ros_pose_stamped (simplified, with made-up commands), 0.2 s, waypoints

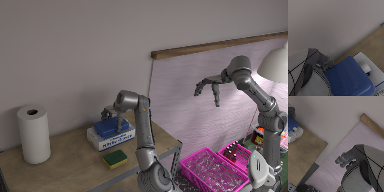R 425 22 274, 0 0 -100, 100 0 0, 104, tips 9 -10 133, 25 112 135, 7 113 135, -11 113 131. L 683 372 87, 0 0 -100, -100 1 0, 90, tips 10 2 133, 25 -104 136, 7 -104 135, -11 -104 131. Camera -140 947 805, 65 -60 -47, -63 -77 11
right_pose: {position: {x: 0.4252, y: 0.0223, z: 0.2735}, orientation: {x: -0.708, y: -0.707, z: 0.001, w: 0.001}}
right_gripper: {position: 0.1037}
right_thumb: {thumb_x: 0.0088, thumb_y: -0.0100, thumb_z: 0.1331}
right_index: {index_x: 0.0249, index_y: 0.1122, index_z: 0.1349}
right_middle: {middle_x: 0.0065, middle_y: 0.1127, middle_z: 0.1353}
right_ring: {ring_x: -0.0114, ring_y: 0.1131, ring_z: 0.1313}
left_pose: {position: {x: 0.6826, y: 0.3718, z: 0.0867}, orientation: {x: 0.705, y: -0.709, z: 0.000, w: 0.000}}
left_gripper: {position: 0.0898}
left_thumb: {thumb_x: 0.0100, thumb_y: 0.0022, thumb_z: 0.1335}
left_index: {index_x: 0.0251, index_y: -0.1036, index_z: 0.1356}
left_middle: {middle_x: 0.0067, middle_y: -0.1039, middle_z: 0.1352}
left_ring: {ring_x: -0.0109, ring_y: -0.1039, ring_z: 0.1310}

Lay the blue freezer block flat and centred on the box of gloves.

right_pose: {position: {x: 0.4252, y: 0.0223, z: 0.2736}, orientation: {x: -0.708, y: -0.707, z: 0.000, w: 0.000}}
left_pose: {position: {x: 0.6825, y: 0.3718, z: 0.0870}, orientation: {x: 0.705, y: -0.709, z: 0.000, w: 0.001}}
left_gripper: {position: 0.0937}
left_thumb: {thumb_x: 0.0099, thumb_y: 0.0046, thumb_z: 0.1336}
left_index: {index_x: 0.0251, index_y: -0.1071, index_z: 0.1356}
left_middle: {middle_x: 0.0067, middle_y: -0.1074, middle_z: 0.1353}
left_ring: {ring_x: -0.0109, ring_y: -0.1073, ring_z: 0.1310}
